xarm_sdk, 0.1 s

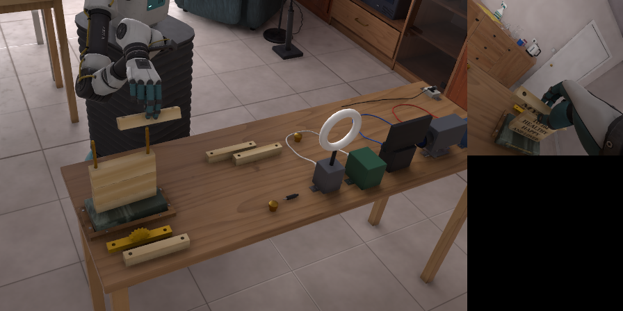R 577 -467 235, 35 -33 -88, 82 -35 46, 19, tips 13 32 126, 22 66 125, 3 66 124, -10 40 66, -21 39 60. Base. Camera 1364 -1164 968, -46 62 -63, 76 64 8
arm.set_servo_cartesian([576.5, -466.7, 235.0, 152.5, 8.4, 62.1])
arm.set_gripper_position(172)
arm.move_thumb(13.5, 31.6, 125.8)
arm.move_index(22.0, 65.7, 125.1)
arm.move_middle(3.0, 66.3, 124.1)
arm.move_ring(-9.7, 40.0, 66.1)
arm.move_little(-21.2, 39.3, 59.7)
base.move(0.0, 0.0, 0.0)

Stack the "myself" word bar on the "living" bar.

arm.set_servo_cartesian([601.4, -487.6, 279.6, 154.6, 8.6, 61.4])
arm.set_gripper_position(39)
arm.move_thumb(13.3, 46.3, 121.8)
arm.move_index(22.3, 60.2, 123.5)
arm.move_middle(3.5, 59.8, 121.7)
arm.move_ring(-10.6, 40.0, 66.2)
arm.move_little(-20.6, 38.8, 59.8)
